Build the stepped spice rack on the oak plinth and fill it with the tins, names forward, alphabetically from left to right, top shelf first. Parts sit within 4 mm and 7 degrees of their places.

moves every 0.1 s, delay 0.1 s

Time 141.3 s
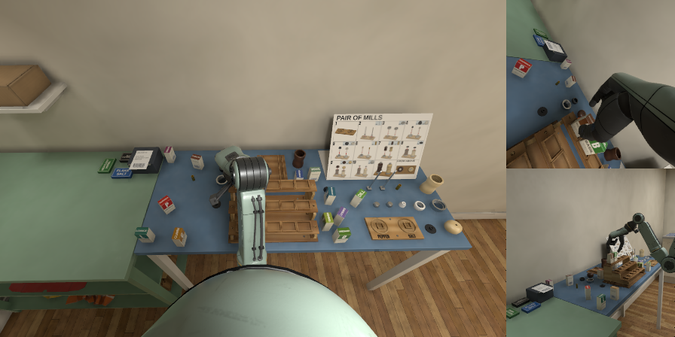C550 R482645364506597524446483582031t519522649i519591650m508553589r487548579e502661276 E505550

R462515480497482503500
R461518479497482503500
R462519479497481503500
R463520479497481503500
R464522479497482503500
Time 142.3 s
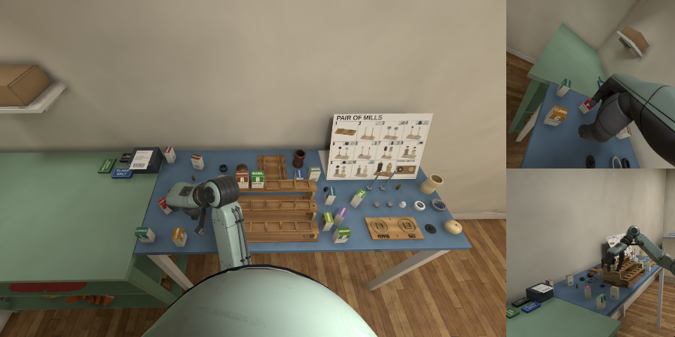C550 R441667340484598510405482527031t519522649i519591650m508553589r487548579e499664262 E505550

R478526487496483502500
R481527488497484502500
R489526493498490501500
R496521497
R500512499
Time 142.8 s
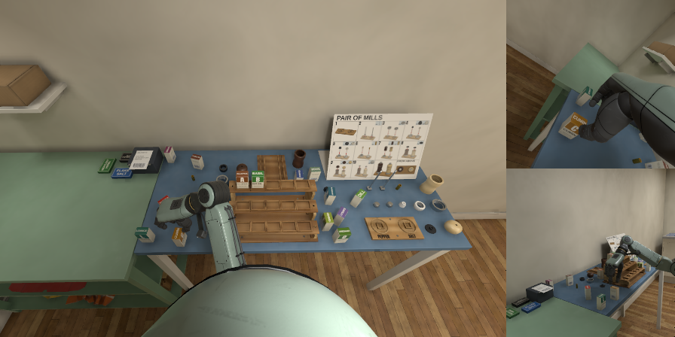C550 R433680335481598501402481506031t519522649i519591650m508553589r487548579e498664263 E505550

hold
hold
hold
R500508500t500504500i500496500
R500516499t500507500i500492500
R501519499t500510500i501490500
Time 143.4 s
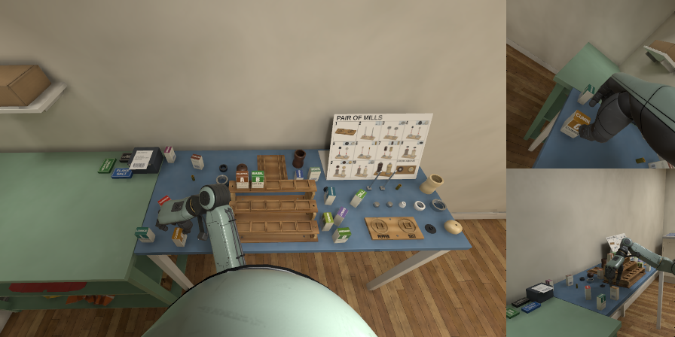C550 R433684335481598501402481506028t519524649i519589650m508553589r487548579e498664260 E505550

R501517500t500510500i501494500
R500512500t500504500i501494500
R500506500t500503500i500496500
Rt500504499i500494499
R500501500t501515496i502485496m500500497r500501497
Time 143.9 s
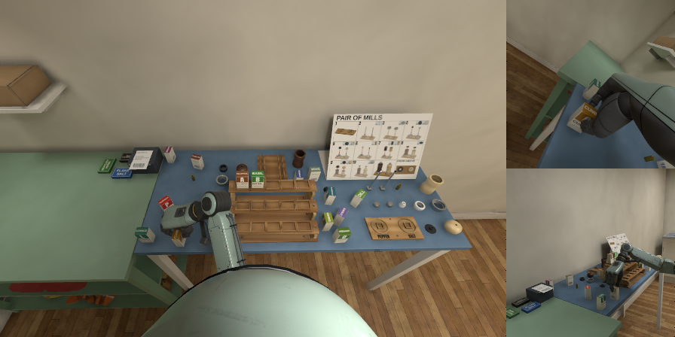C550 R433691335481598501402481506015t519532649i520580651m508553589r487548579e499664259 E505550

Rt502522493i504478493m500500496r500500496
Rt502518494i503482494
Rt502517495i503481494m500500496r500500497
Rt501516496i502483495m500500496r500500497
R500499500t502518495m500500496r500500497
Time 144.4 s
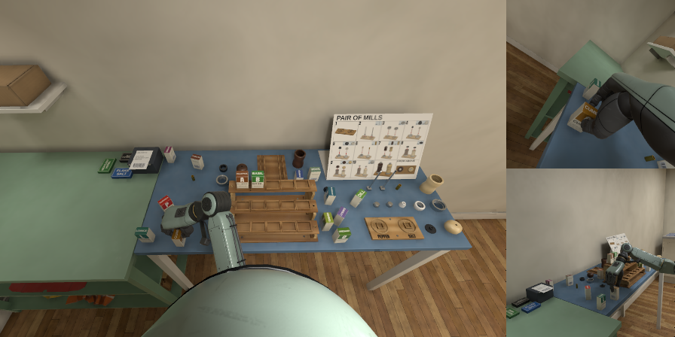C550 R433691335481598501402481506012t519534648i521578650m508553583r487548574e499664259 E505550

R500496500m500500496r500501497
R500484500t502517496m500500496r500501497
R500470500
R502457501500501501500t502516496i503485496m500500497r500501497
R506450501500502502500t502515496i502486496m500501497
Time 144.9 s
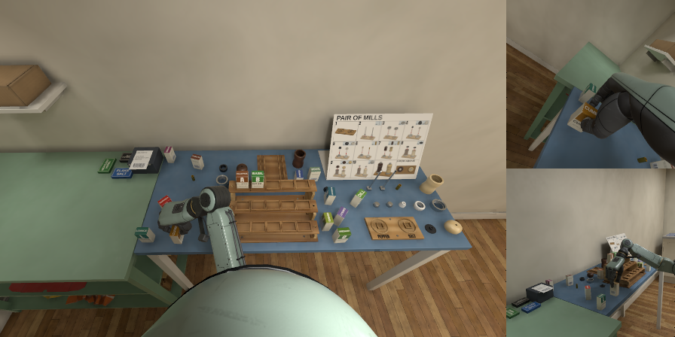C550 R433679335481598502402480507012t519534648i521578650m509553578r487549570e498664262 E505550

R515451503500506502500t502514497i502487497r500501498
R523454505500510503500t501513497r500502499
R530459508500514504500i501488497
R536463510501517504500t501511497i501489497
R540468512501517504500t501510498i501491498
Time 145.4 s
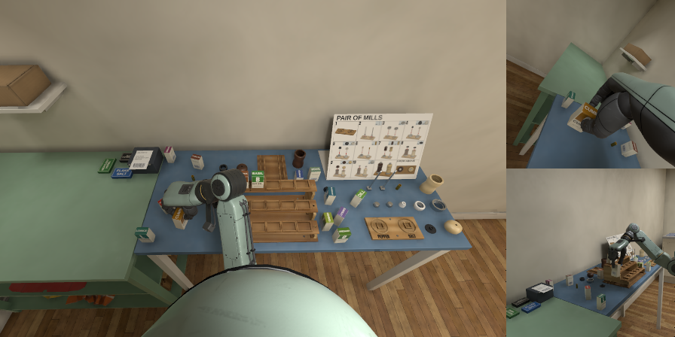C550 R447654339475597508407474527013t519534649i520578650m509554575r487552568e500663267 E505550

R542472514501517504500t501509498i501492498
R544475515501517503500t501508498
R545477516501517502500i501493498
R545478518501517501500t501508498
R545479520500517500500t501509498
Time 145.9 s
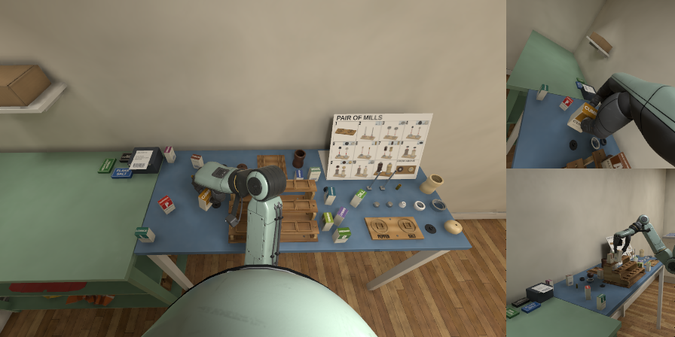C550 R470640348474595519423468554014t520533649i520578650m509554575r487552568e506662271 E505550

R545481521500517499500t501511498i501490498
R545482522500518499500t502513497i502488497
R544483522499518499500t502514497
R542484522498518498500t501512497
R539486523497519498500t501511497i502489497
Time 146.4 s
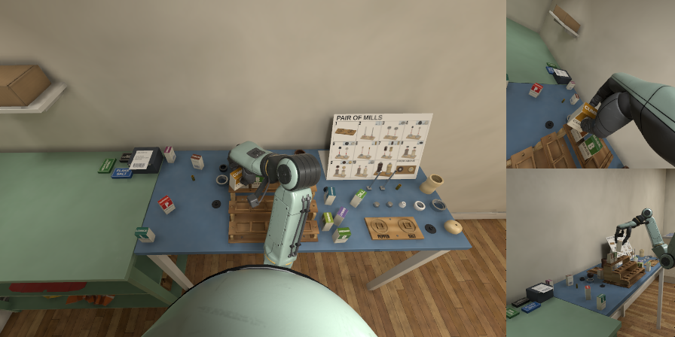C550 R493631358481595524442469575013t520534649i521578650m509554575r487552568e512659280 E505550

R536488522497519498500t501510498i501490498
R532491521497519498500i501491498
R529493520497519498500t501510498
R525495517497518498500t501509498i501492498
R522498516497518498500t501507498i501493498
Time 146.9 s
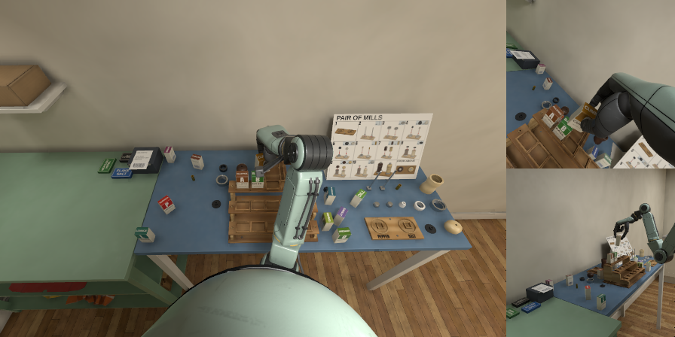C550 R512625371492597523474476594014t520534649i520578650m509554575r487552568e518653293 E505550

R518503514497518498500i501494499m500500501
R514509512497516498500t501506499m500500502r500499501
R509520508498511499500t500509498i501492498
R505533504499506499500i501491498
R502544501t500508498i501492498m500500499r500500499
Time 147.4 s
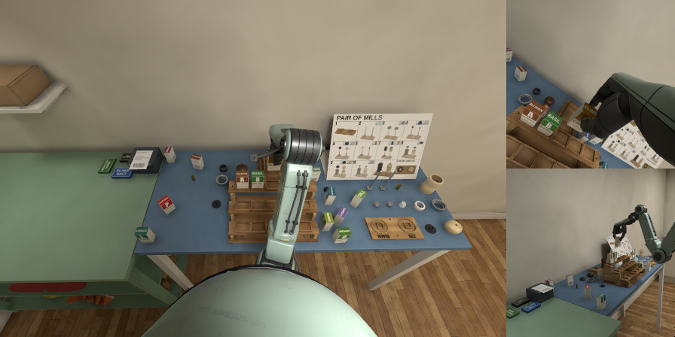C550 R519634376499598519497481598014t519533649i520578650m509554577r487551569e514655290 E505550

R501548500i501493498
R500540500t501507498
R500529500
R500515500t501510498i501491498
Rt502514497i502488497
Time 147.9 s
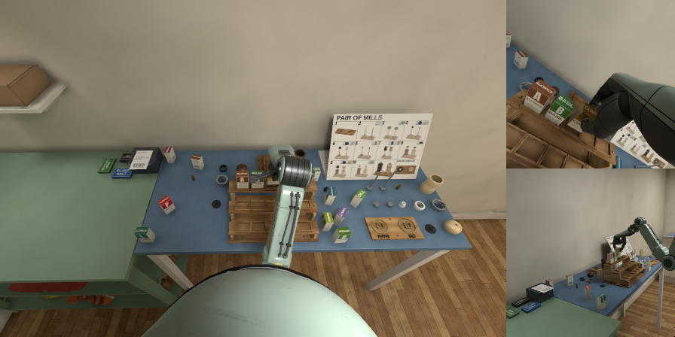C550 R519652376499598519497481598014t519533648i520578650m509554576r487551568e511660276 E505550

Rt502516496i502486496
Rt501515496
Rt501513497i502487497
Rt501512497i502488497r500501500
R500500499
R501503499500501501500t501511497i501489497
R501505499i501490498
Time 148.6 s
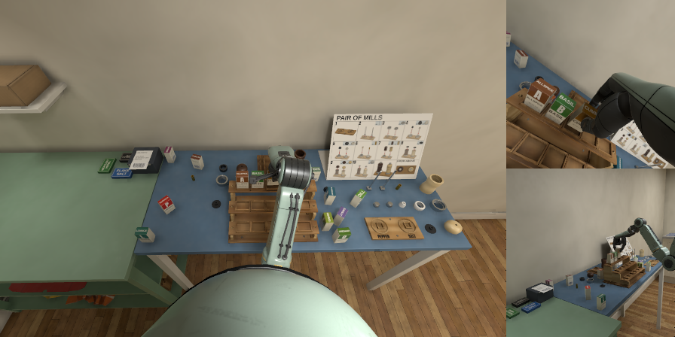C550 R519652376500598519497481598013t520534649i521578650m509554576r487552567e510661275 E505550

R501505499500501500500t501510498
R500505499
R500505500t501509498i501491498
R500505500t501508498i501492498
R500505500t501507499i501494499
